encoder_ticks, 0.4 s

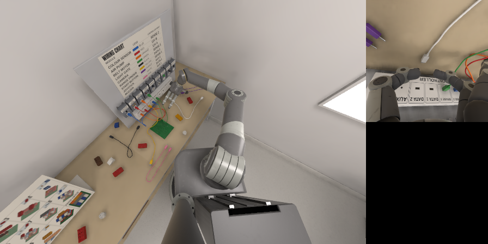R joints 31 100 83 76 -102 68 -134, 733 207 66, 11 42 -90, -92 39 7, 28, tips 0 -27 158, 30 125 157, 0 25 160, -30 125 157. Torso joints 854. Base. Head -4 62. Camera 4 152 924, 47 -3 -88, -7 -100 0
2401,3190,2989,2909,883,2827,518,28,0,-27,158,30,125,157,0,25,160,-30,125,157,854,0,0,2048,2002,2753

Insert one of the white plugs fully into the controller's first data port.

2393,3239,2971,2899,834,2767,602,28,0,-26,158,30,125,157,0,25,160,-30,124,157,853,0,0,2048,2004,2753
